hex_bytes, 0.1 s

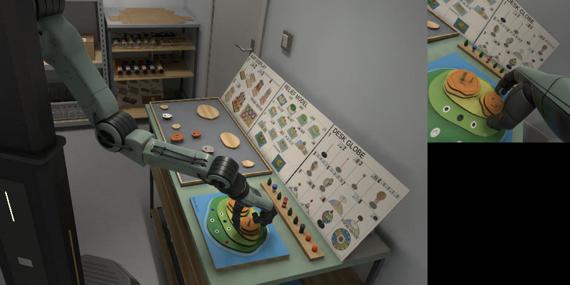R 185 826 851, -1 100 0, 95 1 31, 68, tips 19 12 149, 31 99 150, 8 99 150, -13 49 80. Base. Camera 904, 5 54 84, 100 -8 0

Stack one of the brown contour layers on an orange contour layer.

8437EF78D80080080069C800800800800800800800800800800800800800800800
